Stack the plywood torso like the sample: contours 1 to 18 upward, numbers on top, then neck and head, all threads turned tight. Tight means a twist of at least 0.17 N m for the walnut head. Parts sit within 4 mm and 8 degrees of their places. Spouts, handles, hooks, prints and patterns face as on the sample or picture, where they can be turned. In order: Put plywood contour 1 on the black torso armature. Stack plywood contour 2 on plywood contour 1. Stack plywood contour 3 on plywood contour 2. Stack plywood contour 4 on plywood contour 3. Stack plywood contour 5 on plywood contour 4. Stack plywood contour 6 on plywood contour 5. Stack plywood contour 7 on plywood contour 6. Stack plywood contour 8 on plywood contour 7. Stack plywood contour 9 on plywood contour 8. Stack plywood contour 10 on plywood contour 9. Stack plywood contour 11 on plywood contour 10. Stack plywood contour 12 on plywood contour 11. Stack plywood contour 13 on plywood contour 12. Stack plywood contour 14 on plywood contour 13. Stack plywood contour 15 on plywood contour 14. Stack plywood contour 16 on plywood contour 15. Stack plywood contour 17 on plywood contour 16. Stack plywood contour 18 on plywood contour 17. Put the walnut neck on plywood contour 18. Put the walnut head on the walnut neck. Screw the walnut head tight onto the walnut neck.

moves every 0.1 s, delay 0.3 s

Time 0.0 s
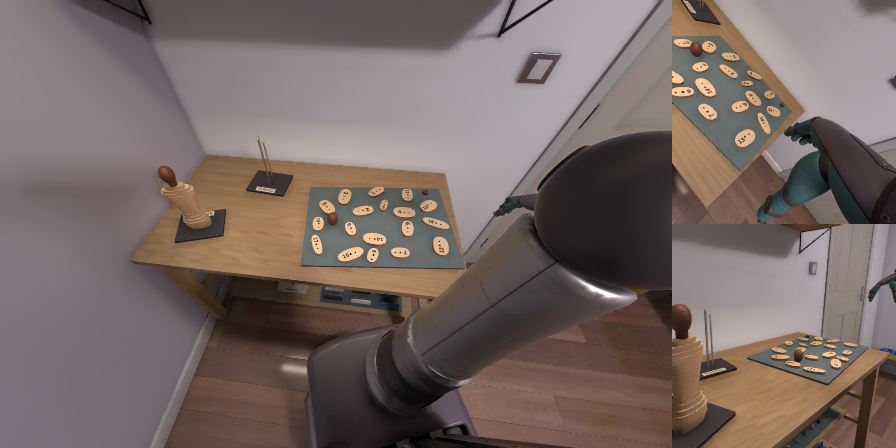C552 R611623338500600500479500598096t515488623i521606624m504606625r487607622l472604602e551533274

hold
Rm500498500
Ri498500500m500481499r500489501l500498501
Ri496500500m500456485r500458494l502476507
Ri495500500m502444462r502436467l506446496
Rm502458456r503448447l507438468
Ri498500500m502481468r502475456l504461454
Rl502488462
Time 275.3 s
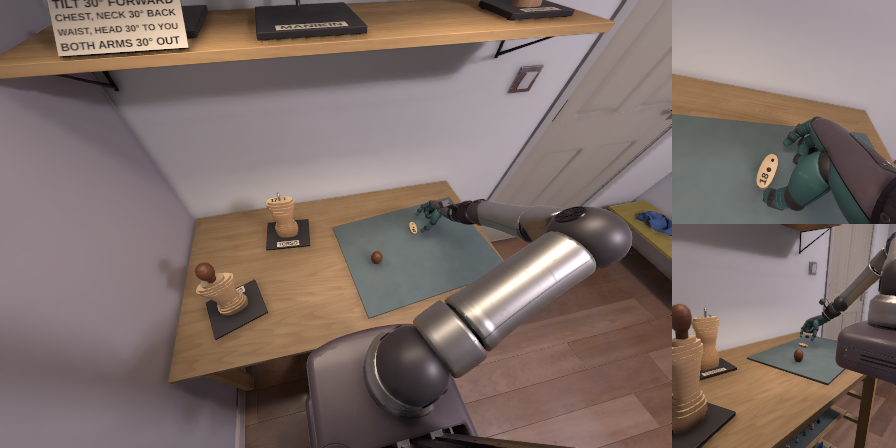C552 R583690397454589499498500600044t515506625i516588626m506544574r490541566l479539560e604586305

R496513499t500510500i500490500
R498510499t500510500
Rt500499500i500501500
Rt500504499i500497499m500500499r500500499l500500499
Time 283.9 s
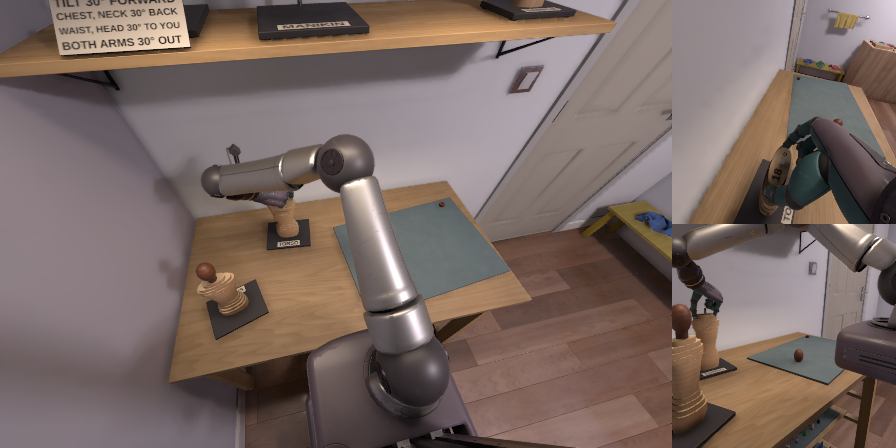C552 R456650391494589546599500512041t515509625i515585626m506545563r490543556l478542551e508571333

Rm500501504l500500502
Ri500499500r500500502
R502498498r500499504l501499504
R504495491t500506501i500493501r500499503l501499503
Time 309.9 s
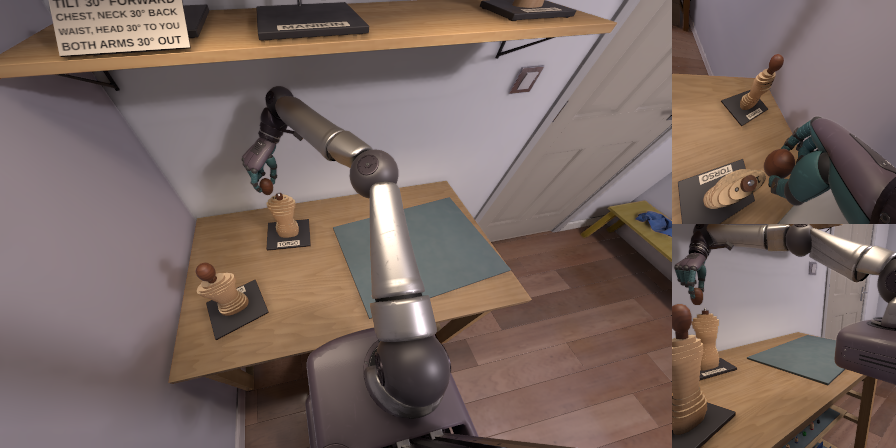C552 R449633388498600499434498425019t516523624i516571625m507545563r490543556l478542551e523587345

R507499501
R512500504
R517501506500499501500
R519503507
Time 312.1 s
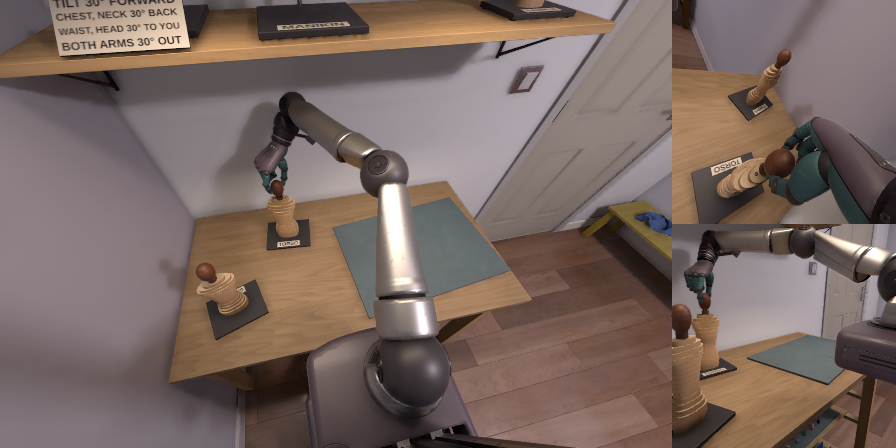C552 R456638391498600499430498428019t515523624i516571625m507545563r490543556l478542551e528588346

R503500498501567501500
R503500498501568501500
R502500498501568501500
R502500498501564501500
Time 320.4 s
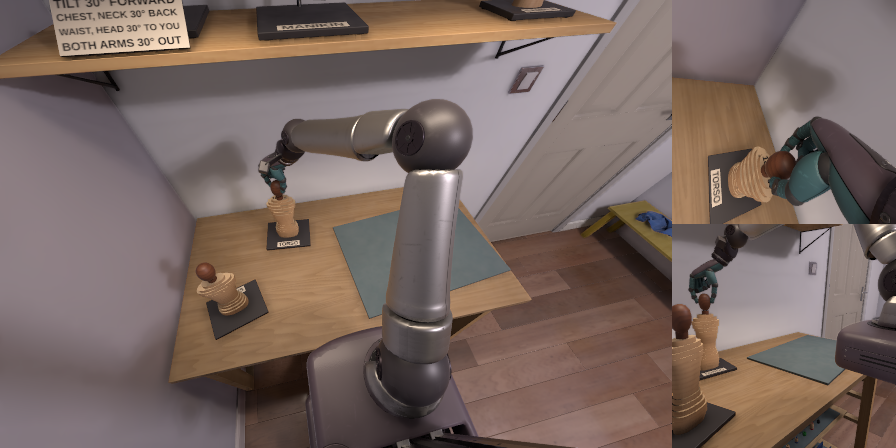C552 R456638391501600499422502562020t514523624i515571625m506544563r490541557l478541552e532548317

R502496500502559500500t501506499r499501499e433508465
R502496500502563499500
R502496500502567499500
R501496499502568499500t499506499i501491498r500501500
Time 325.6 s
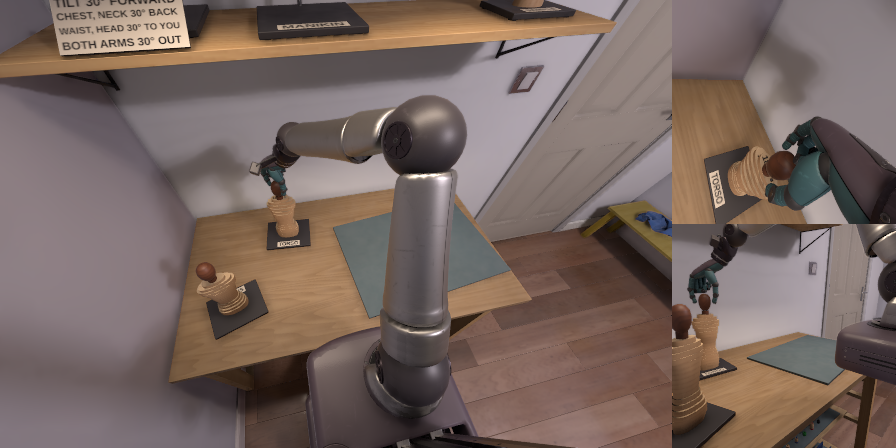C552 R456638390503600500416503554035t516512624i515581626m506544574r490540566l479539560e538552322

R504497501499428502500
R503499500499430501500
R503501499498435501500
R503502498498444500500t500508500i500492500
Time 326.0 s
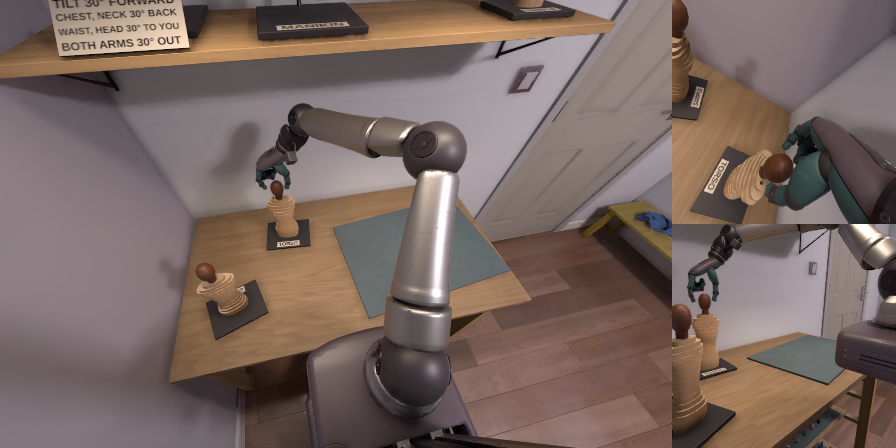C552 R455636391502600501401502490035t516512624i515581626m506544574r490540566l479539560e543568335

R503504498498455500500t500512500i500488500
R502504498499467499500t500501500i500498500
R502503498499480499500t500506499i500495499m500500499r500500499l500500499
R502501498499493499500t500508499i501493499m500500497r500500497l501500497
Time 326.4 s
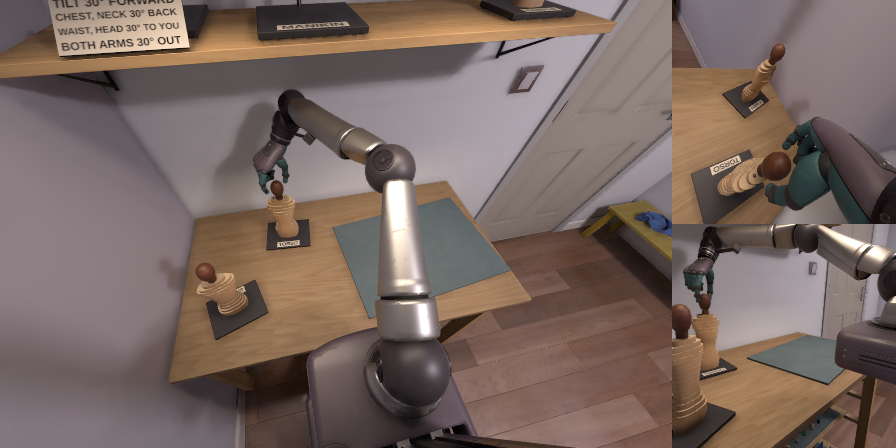C552 R456636391500600501432501426033t516513624i515580626m506544574r490540566l479539560e528585345

R503500498499509500500t500510499i501491499
R502499498500525500500t500509499m500500497r500500497
R502499499500543500500t501510499i500494499m500500497r500500497l501501497
R502499499500556500500m500500497e569462488
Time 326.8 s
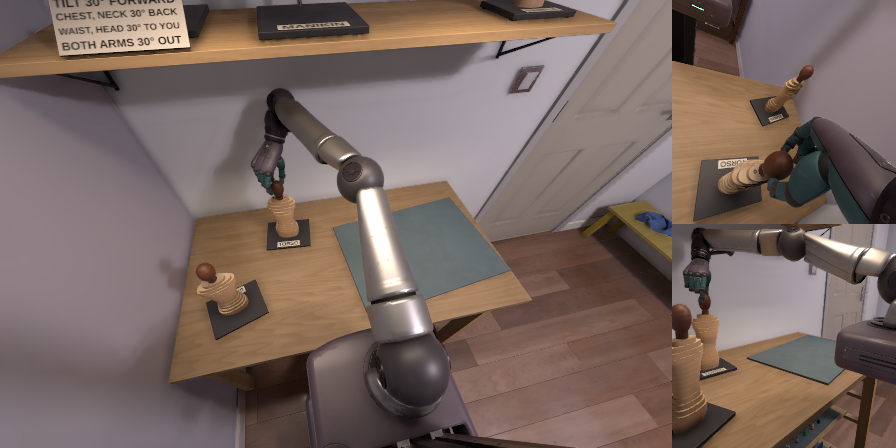C552 R456638391500600500455500411022t515520624i516571625m506544572r490540564l479539558e517591346

R502499499500565501500m500500497r500500497
R502500498500568502500m500500497r500500497l500500498
R501500498500569502500
R501500498500570502500m500500497r500501497l500500498
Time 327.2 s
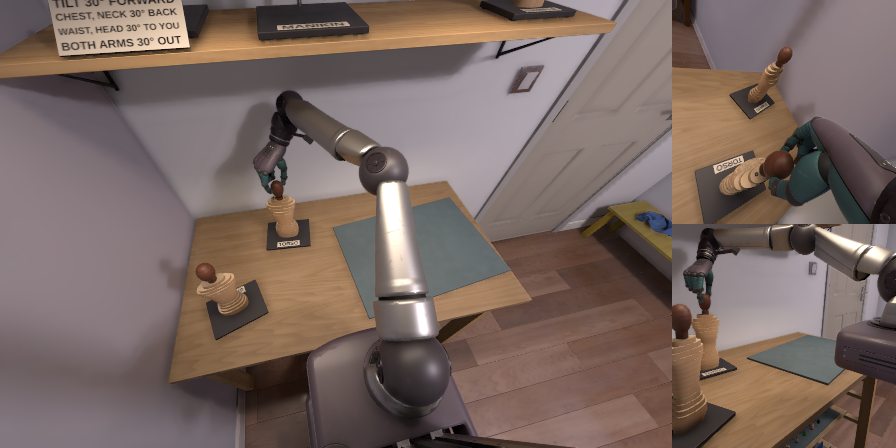C552 R456637391501600501421502439021t515521624i515571625m506544568r490540561l479540555e536580343

R501500499500570501500
R502500499500568501500
R502500499501564502500t503509499m500501498r499501499l500501499
R502499500502559502500
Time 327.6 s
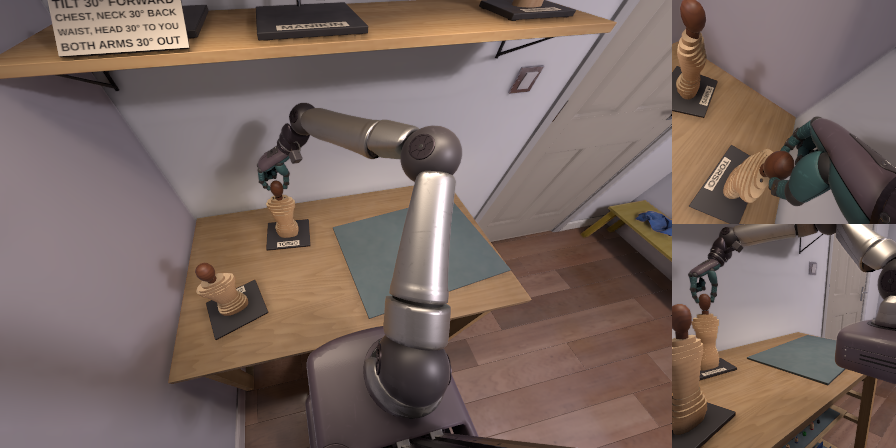C552 R456638391502600500400502509021t514521625i515570625m506544565r490541558l479540553e543561330

R502498500502556501500
R502497500501553501500t502507499r500502499l500501499
R502497500501553501500
R503497500502556501500
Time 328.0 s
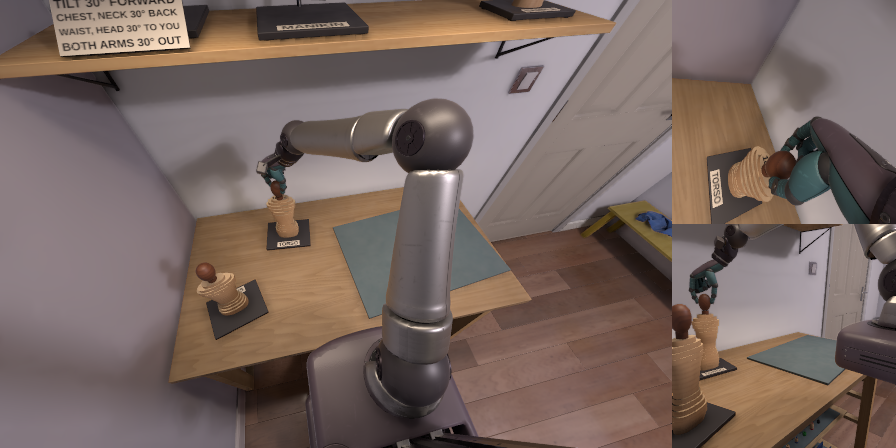C552 R456638391501600499424502565020t515522625i515571625m506545563r490542557l478541552e532548317

R503496500502560500500e434508468
R502496500502565500500e437517478
R502496500502568499500
R502496500502569499500
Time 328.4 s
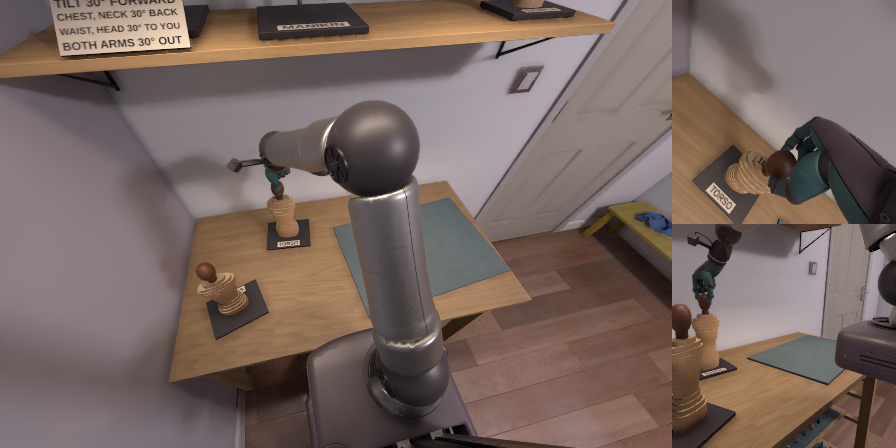C552 R456638391500600498480502598020t516523625i515572625m506545563r490543556l478542551e505544299

R502497499502569499500
R502497498501569499500
R501497498500569499500t499508498
R501498498500568500500
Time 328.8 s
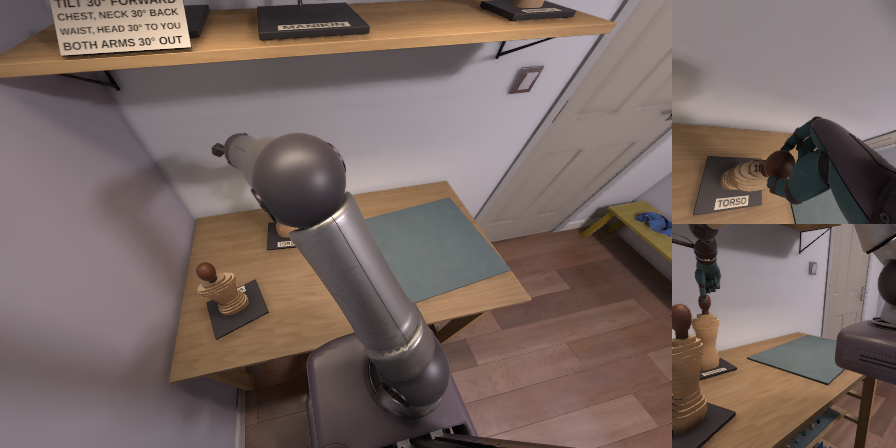C552 R457638391499600499542501591021t517522625i515571625m506545563r490543556l478542551e492549297

R501498498500567500500
R501498497500560500500
R502499497499548500500
R502499497499531501500
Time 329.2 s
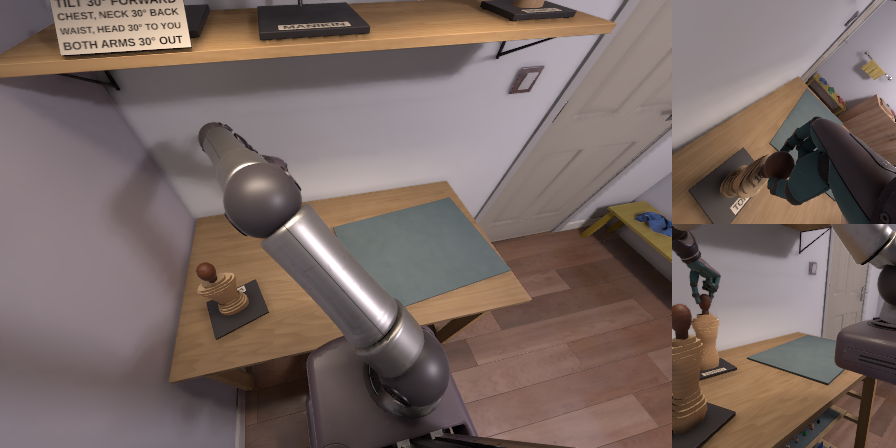C552 R457638391500600501593500536021t516521625i515570625m506545563r490543556l478542551e479565305

hold
hold
hold
hold
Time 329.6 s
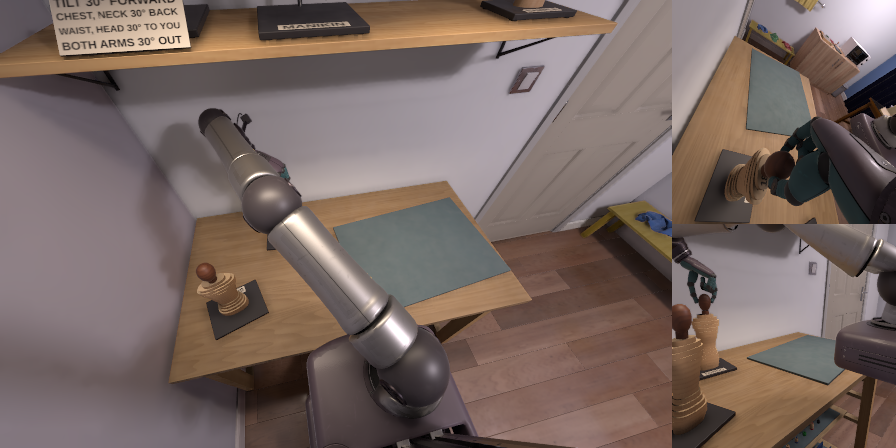C552 R457638391500600501597500478021t516521624i515571625m506545563r490543556l478542551e477583320

hold
Rt499505499i500496499
Rt500501500i500499500
Rt500498500i500502500
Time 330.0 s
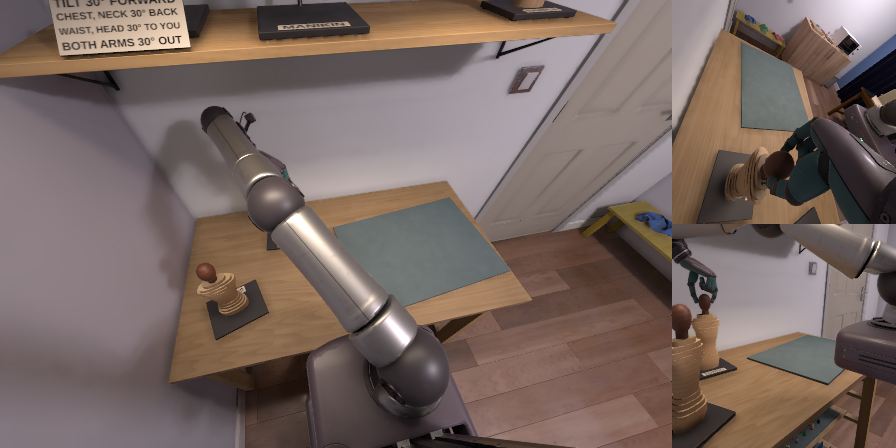C552 R457638391500600501597500474022t516520625i515571625m506545563r490543556l478542551e478583321

Rt500496500i500504500
Rt499493500i500509500m500500502r500499501l500499501
Rt499492500i500509500m500499506r500499502
Rt499495500r500498506l501498505
Rm500500506r500499504l501499504
Rm500500506r500499507l501499506
Rr500499505
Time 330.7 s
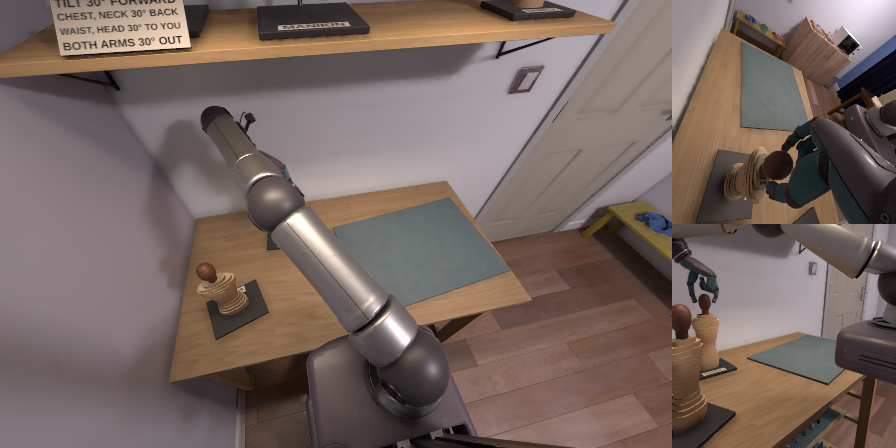C552 R457638391500600500597500475034t515513625i515580625m506544566r490542557l478541552e478583321

R502498499500497500500m500500503l500499504
R501497498500490500500l500500502
R501495499500478500500m500500501r500500501
R501496499501459500500
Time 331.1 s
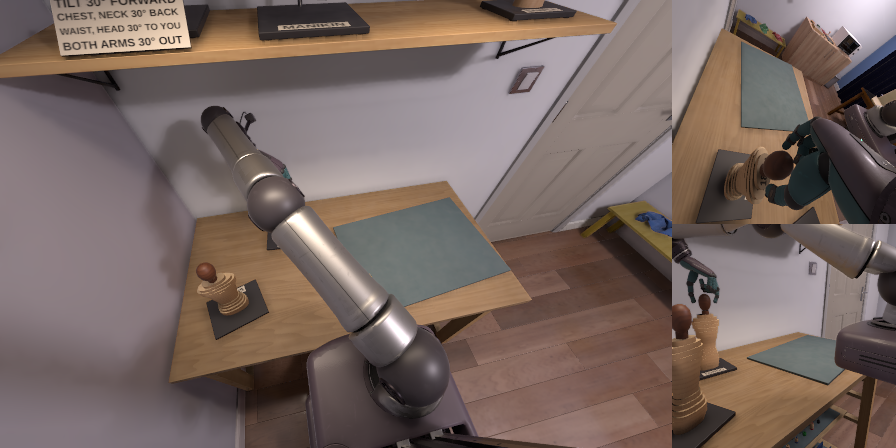C552 R457638391500600500597501475035t515512625i515581625m506544573r490541564l479539558e478583321

R502496499501444500500
R502496498501433499500
R502497498501429499500
R501498498501427499500
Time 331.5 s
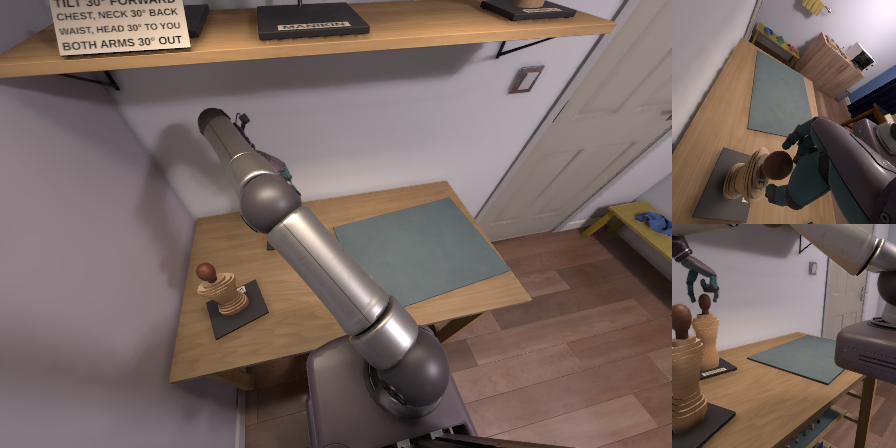C552 R457637391499600500600501495035t515512625i515581625m506544574r490540566l478539560e477577315

R501499498501427499500
R501499498501427499500
R500499498501428499500
R500499498501432500500
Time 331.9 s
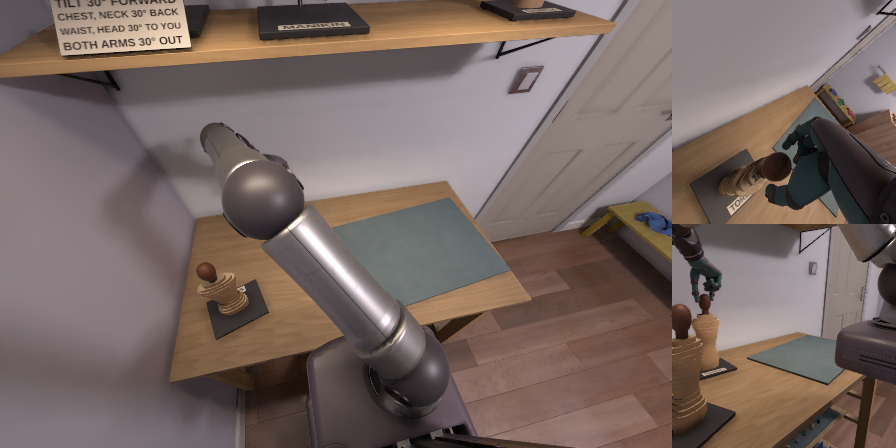C552 R457637392499600500571501571035t515512625i515581625m506544574r490540566l478539560e486553297

R500499498501437500500
R501498499502442501500
R501498500502446501500
R502497500502448501500
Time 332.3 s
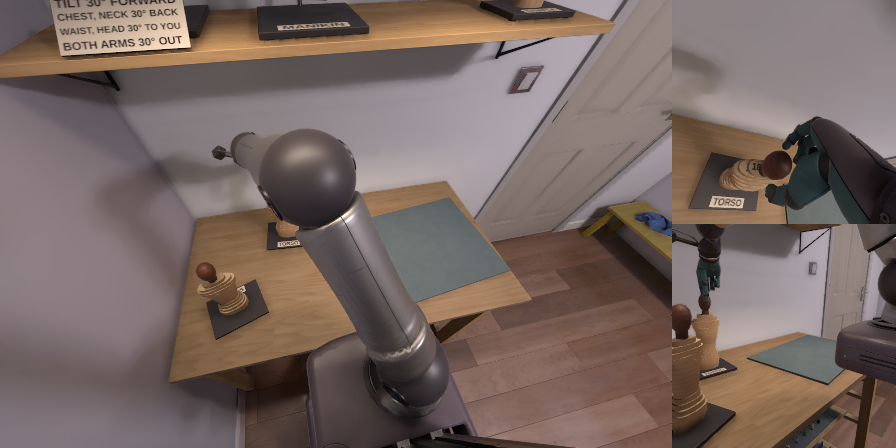C552 R457637391500600499501501600035t515512625i515581625m506544574r490540566l478539560e503544298

R501496501501447501500
R501496501501445501500
R501495501500441502500
R502494501500436502500
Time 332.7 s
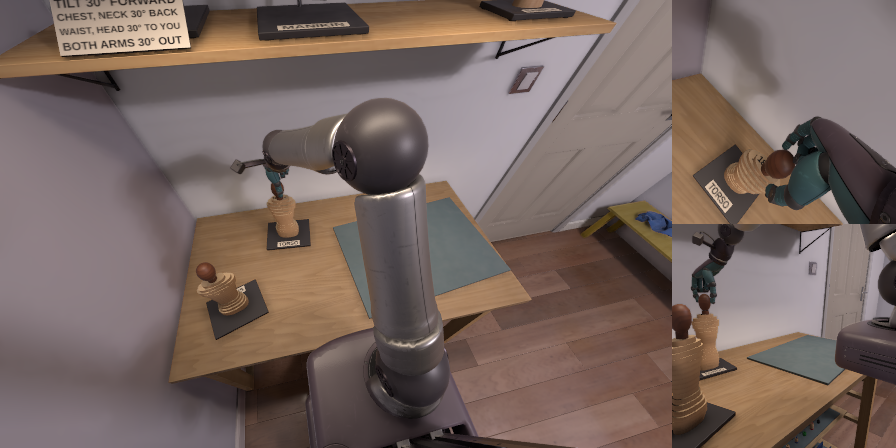C552 R456638391501600499450501587035t515512625i515581625m506544574r490540566l478539560e518543306

R502494501500431503500
R503495502499429503500
R504496501499427502500
R504498501499427501500
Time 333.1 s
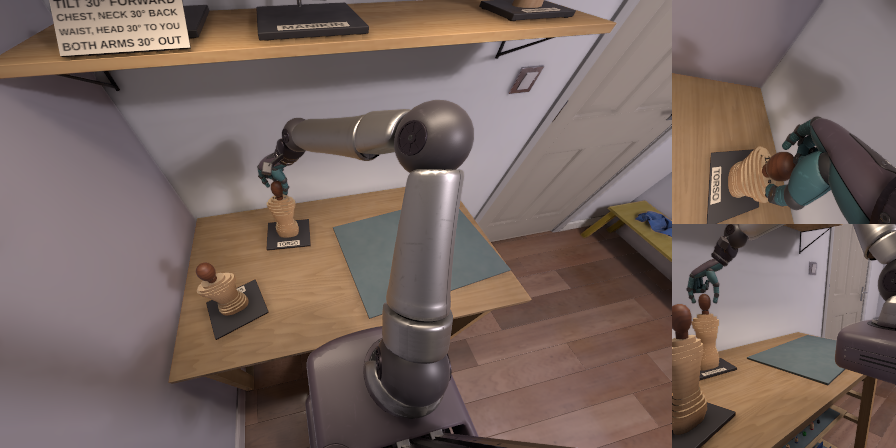C552 R456638390503600500409502541035t515512625i515581625m506544574r490540566l478539560e538553322

R503500500499430501500
R503501499498437500500
R503502498498446500500t500511500i500489500
R503503498499457499500t500512500i500488500
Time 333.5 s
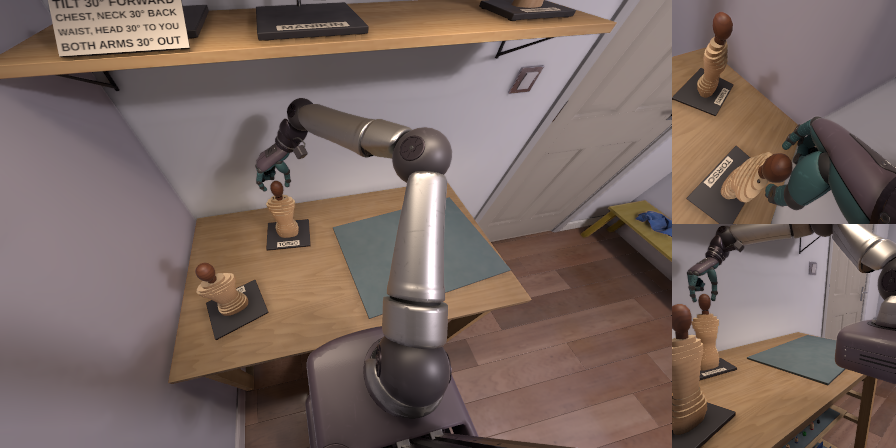C552 R456636391501600502407501464035t515512625i515581625m506544574r490540566l478539560e539573339

R503504498499469499500t500507500i500493500
Rt500503499i500497499m500500499r500500499l500500499
R502502498499496500500t500503499i500497499m500500497r500500497l501500497
R502501498499512500500t500506499i500495499
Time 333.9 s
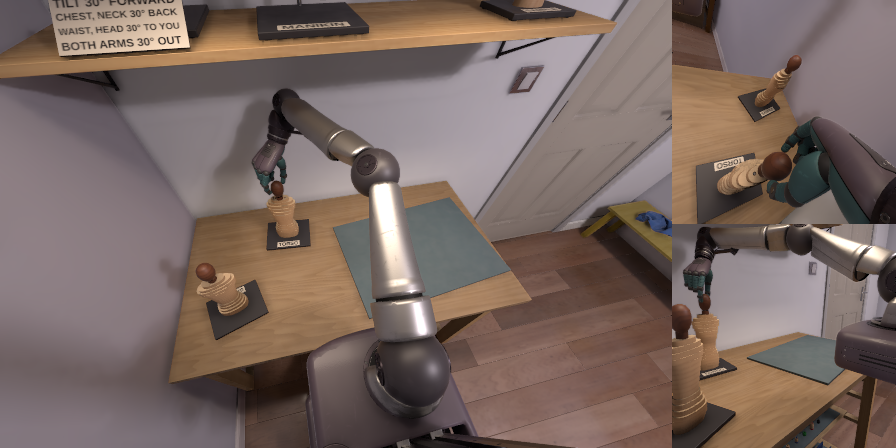C552 R456637391499600502446501416024t515519625i515573625m506544574r490540566l478539560e521587345

R502500499500529500500m500500497r500500497e542483501
R502499499500547500500i500497500m500500497r500500497l500500498
R502499499500559501500m500500497l500500498
R502499499500567502500m500500497r500501498
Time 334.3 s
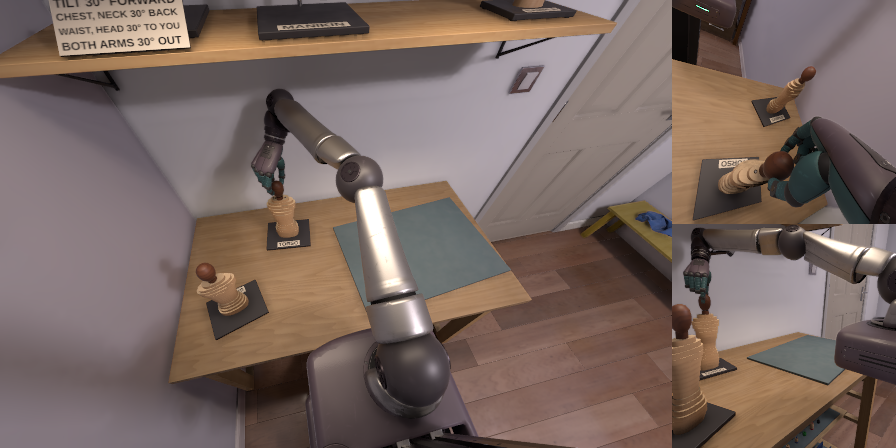C552 R456638391500600501455501411023t515519624i515571625m506544572r490540564l479539557e517590345

R502499498500570502500i500496499r500501498l500501498
R502500498499571502500
R502500499500571502500
R502500499500571502500
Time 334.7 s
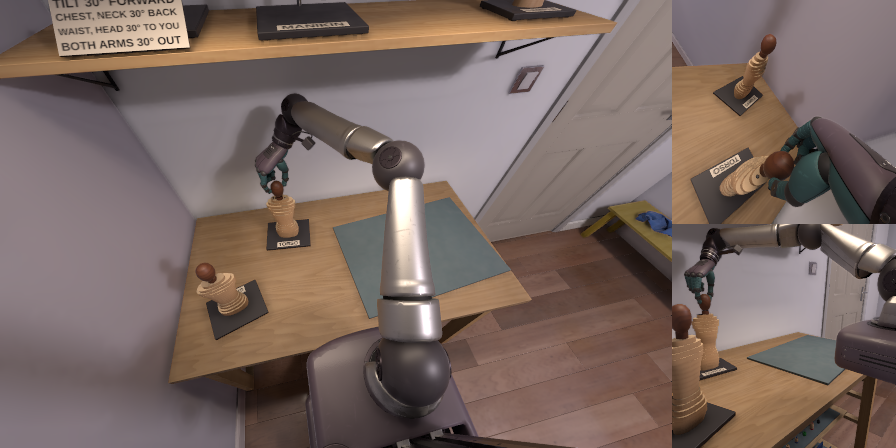C552 R456638391501600501415501448022t514520624i515571625m506544568r490540561l479539555e536579342

R502500499501568502500
R502500499501563502500
R503498500501558502500
R503497501501554501500t503504500m500500499
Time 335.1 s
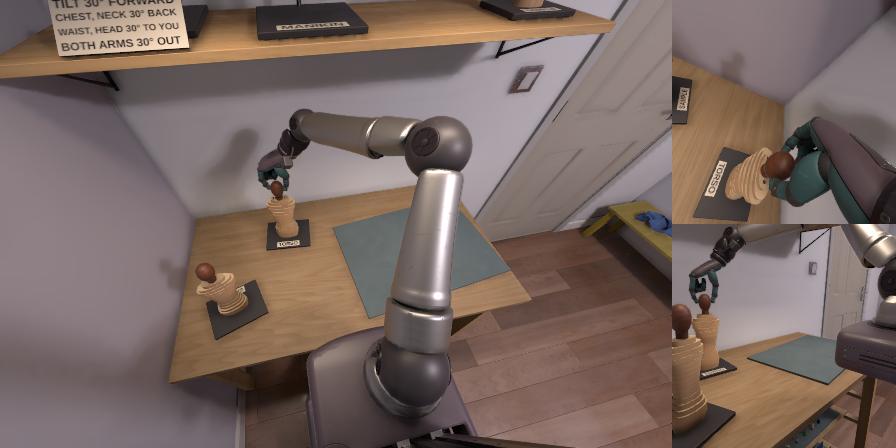C552 R456638391501600500403501522022t514521624i515571625m506544567r490541559l479540554e542559328

R503495501501552501500t502503500
R503495500502550501500t501502500
R503494500502547501500
R503494500502542500500
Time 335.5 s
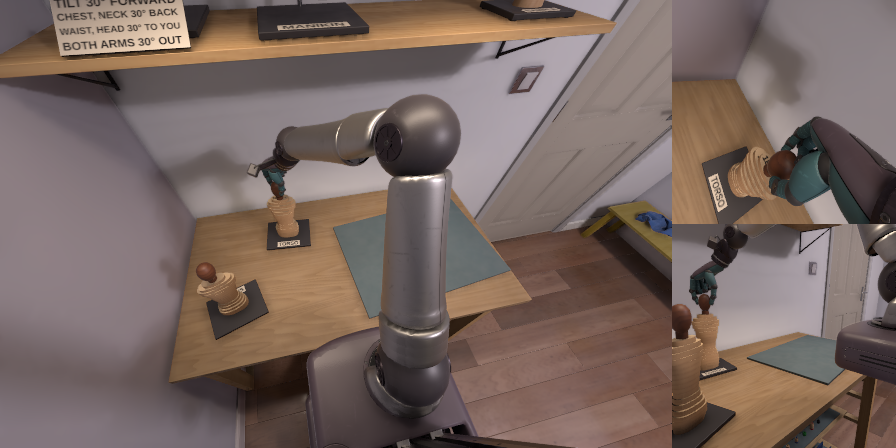C552 R456639391500600499442501581021t516523624i515573625m506544567r490541559l479540554e519544307

R503494500502531500500t499501499
hold
hold
hold
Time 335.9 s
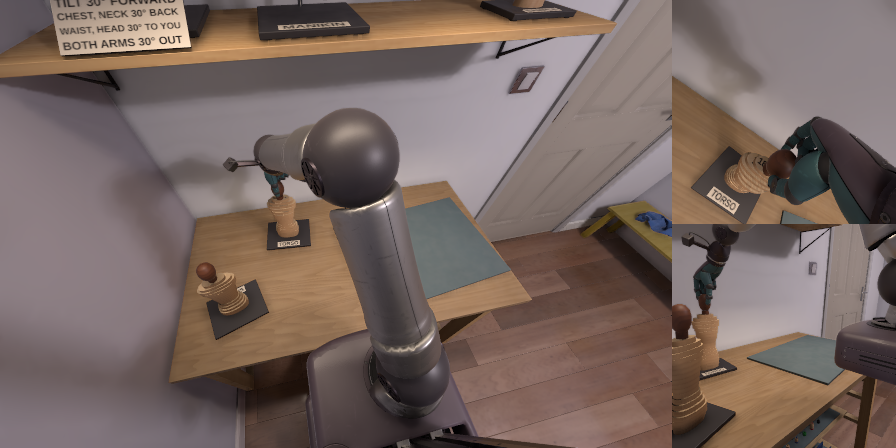C552 R456639391499600499483501598021t516523624i515574625m506544566r490541559l479540554e506543299

hold
hold
Rt499504500i501492499
Rt500510499i502486498
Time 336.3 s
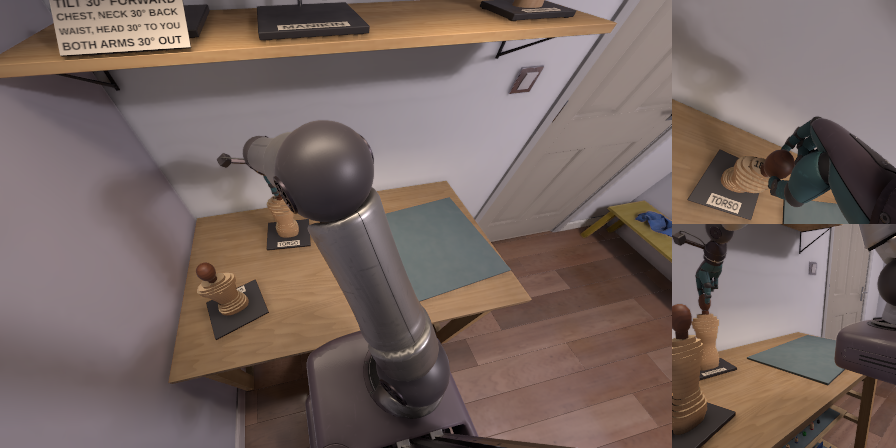C552 R457638391499600501498499600022t516521624i515573625m506544566r490541559l479540554e501544296

R501498499500501500500t501517496i503479495m500500499r500501499
R501498499500506500500t501518496m500501498r500501498l500501498
R501498499500513500500t501519496i503478494
R501498499500521500500m500501498r499501498
R501498499500525500500i502478494
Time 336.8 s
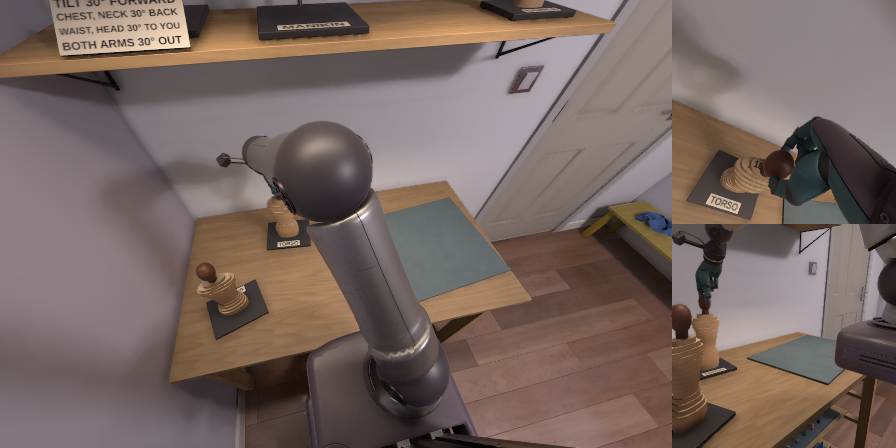C552 R457638391499600501499499600020t515522624i516572625m506544566r490542559l479540554e500544296

R501498499500521500500m500500498r499501498l500500499
hold
hold
hold
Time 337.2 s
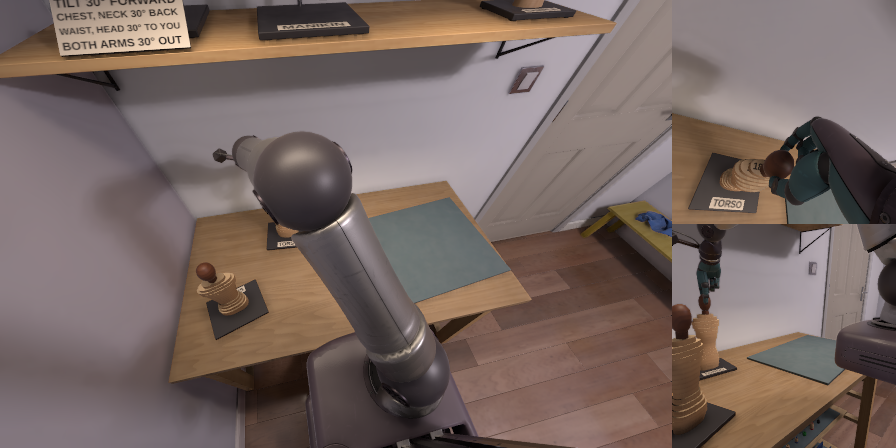C552 R457638391500600500520500598021t515523624i516572625m506545564r490543557l478541552e495546295

hold
hold
R501499499500511500500t502517496i503481495
R501499499500523500500t502513497i502485496
R501499499500536500500t501510498i501487497
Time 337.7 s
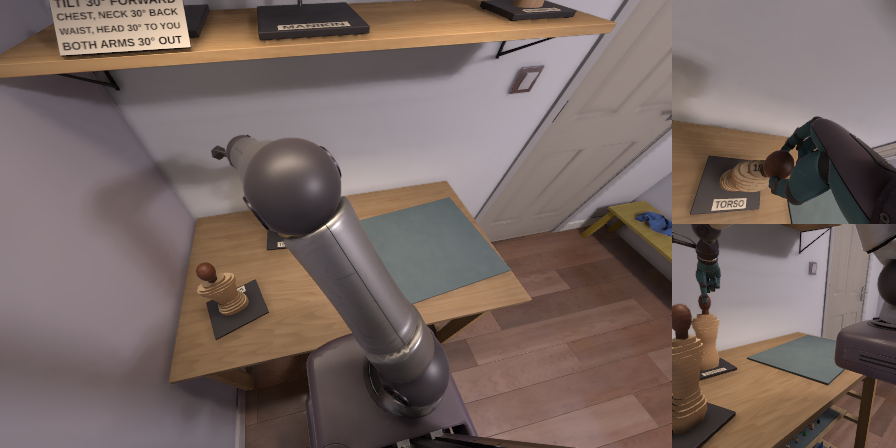C552 R457638391500600500528500596021t515523624i515572625m506545562r489543556l478541551e493548294

R501499499500544500500t501509499i501489498
R501498498501549500500t501508498i501490498
R501498498501550500500t502507499i501491499
R501499498500547500500i499492499m500500501r500500501
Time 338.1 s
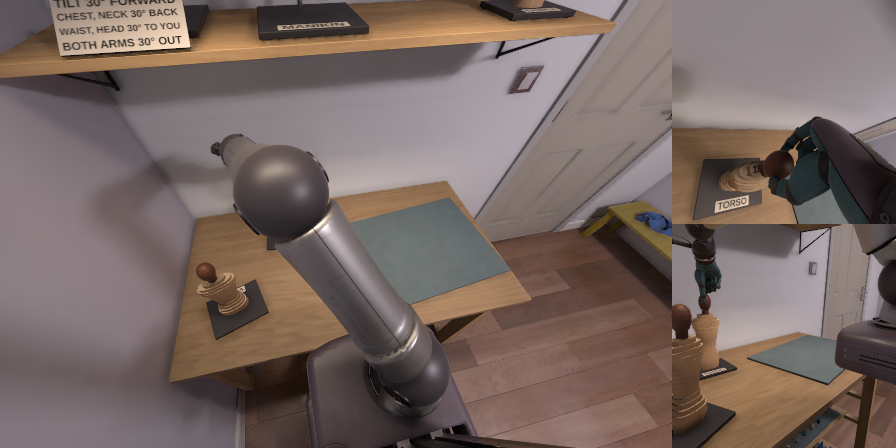C552 R457638391500600500546500589021t515522624i516572625m506545562r489543556l478541551e488551295

R500499499500540500500t505507499i500493499l501500501
R500500499499528500500m500500502
Rt504506499r500500501l501500501
Rt504505499i500494498m500500502
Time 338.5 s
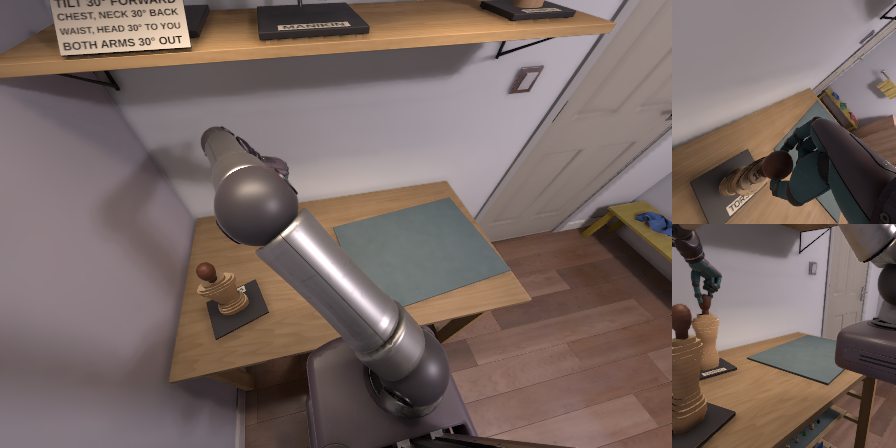C552 R457638391500600501585500553021t513521624i516571626m506545563r489543556l478541551e478561300

Ri500494499r500499501l500499501
hold
hold
Rt504506499i501492498m500499501r500500501l501500501
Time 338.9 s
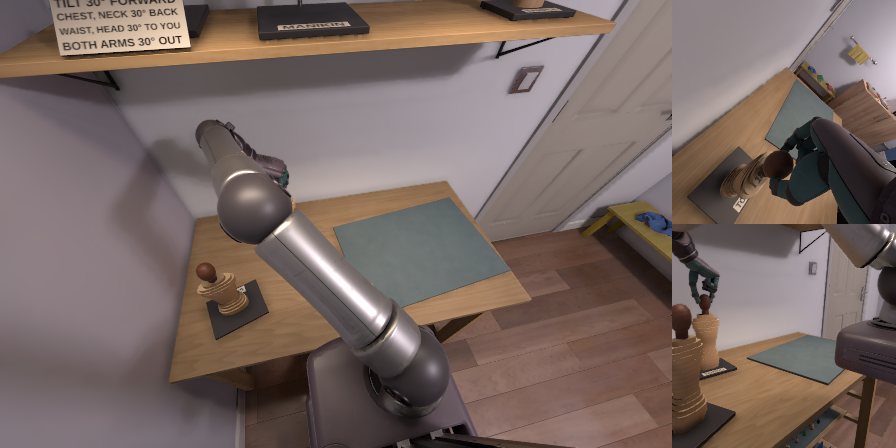C552 R457638391500600500595500532021t514522624i516571626m506545565r490543557l478541552e476567305

R502500499t504513498i501486497
R502500499500501500500t504519496i502480494m500500499r500501500l501501500
R501500499501508500500m500501498r500501498l500501499
R501500499500515500500t505520495i503480494l500501498
R501500499500522500500m500500498
R501500499500525500500r500500499
R501500499500520500500
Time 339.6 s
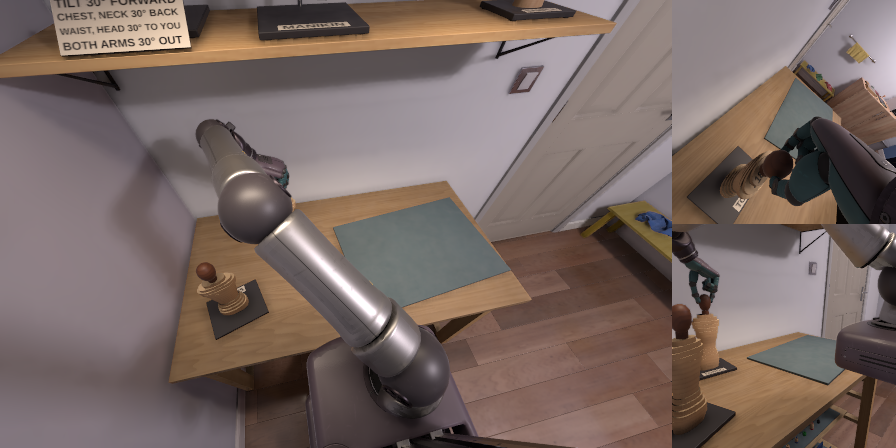C552 R457638391500600500596500530020t514523624i515570625m506545565r490543558l479541553e476568305

hold
hold
Rt508520495r500501499
hold
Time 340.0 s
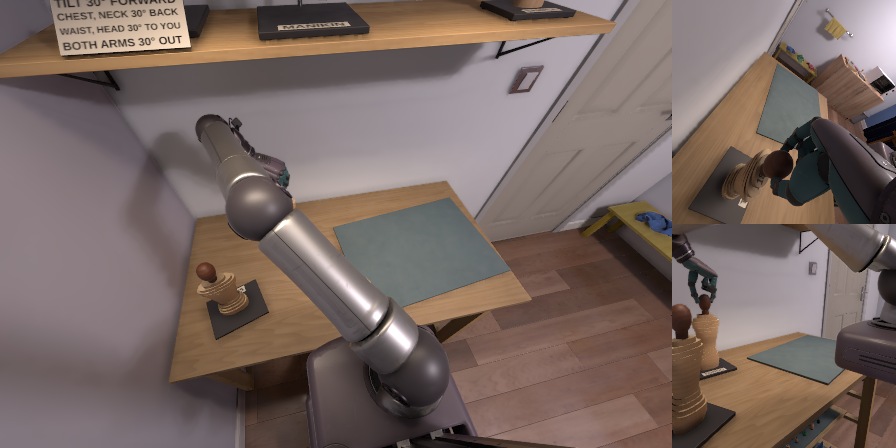C552 R457638391500600501600500505019t512523624i516570625m506545563r490543557l478542551e475575311

Rt509520495
R501500499500502500500
R501500499500508500500
R501500499500515500500
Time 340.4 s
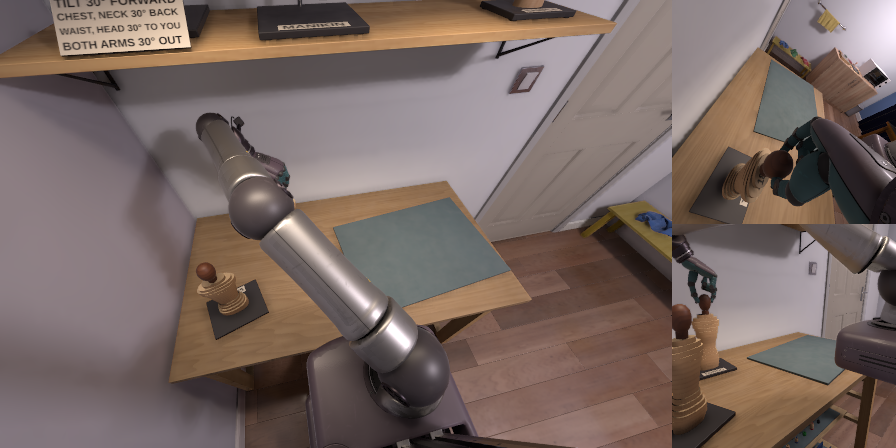C552 R457638391500600500600500503019t512523624i516570625m506545563r490543556l478542551e475576312

R502500499500514500500
Rt510520495
hold
hold
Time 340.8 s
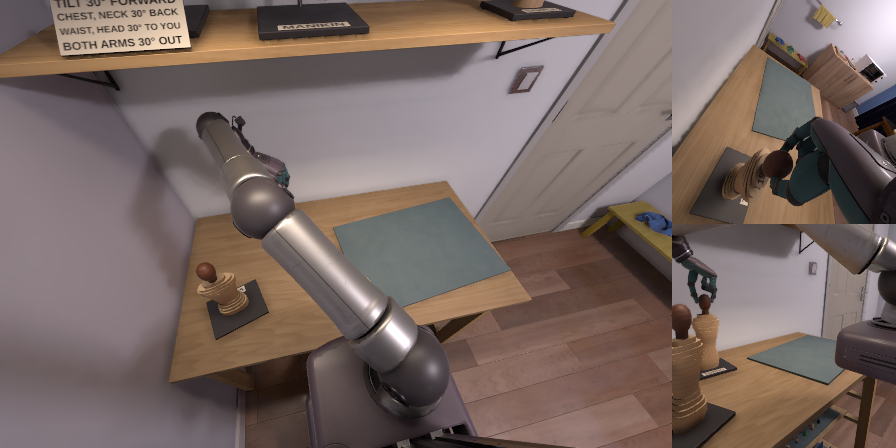C552 R456638391500600500600500496019t513523624i516570625m506545563r490543556l478542551e475578314

hold
R501500500500508500500t512520495i500481494
R501500500500513500500
R501500500500512501500
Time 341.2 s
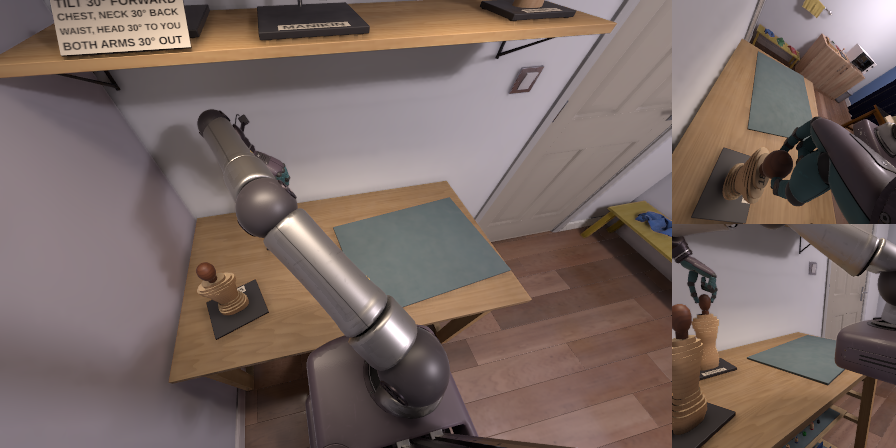C552 R457638391500600500599500489019t512523624i517570625m506545563r490543556l478542551e475580316

Rt514521495i502481495
R501500498t508520495
R501499498500502500500t503518495
hold
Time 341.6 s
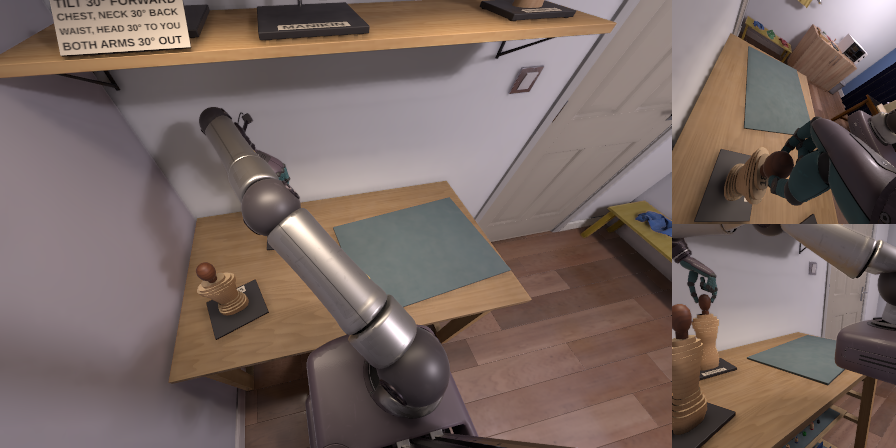C552 R457638391500600500598500479018t520524624i514570625m506545563r490543556l478542551e476583319

hold
Rt501518495
Rt501514497i502486497
Rt500505499i500495499
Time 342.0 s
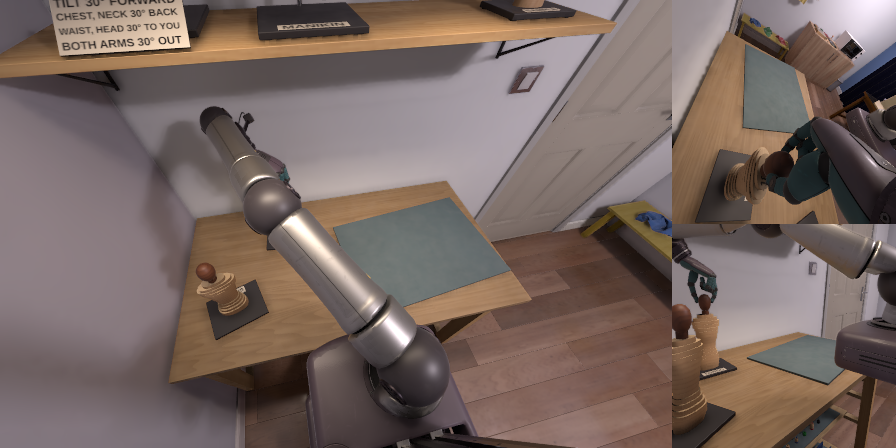C552 R457638391500600500598500478018t520524624i515570625m506545563r490543556l478542551e476584319

Rt500499500i500501500
Rt501497500i500503500
Rt501495500i500505500
Rt498489500i500511500m500499505r500498503l501498502
Rt496491500m500500506r500499503l501497503
R502499499t496494500i500505500m500500506r500498506l500498505
Rm500500506r500499503
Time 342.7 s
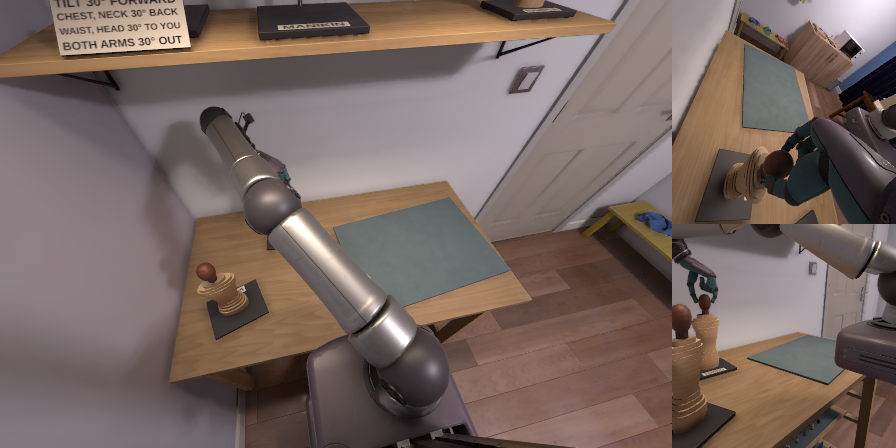C552 R457638391500600500597500477025t520520624i515574625m506544563r490543556l478542551e476584320

Rt498500500m500499505
R501499499501499500500r500500502l501500502
R501498499500492500500m500500502
R501496499500483500500r500500502
